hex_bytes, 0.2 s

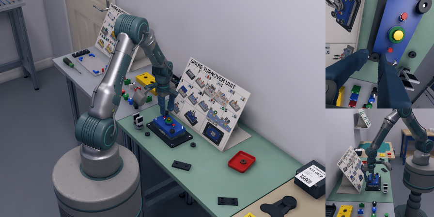R -25 1282 1764, 0 100 0, -80 0 -60, 29. Base. Camera 2218, -1 58 81, 100 2 0

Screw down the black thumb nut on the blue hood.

8527EE8037FF80025FAC3800800800
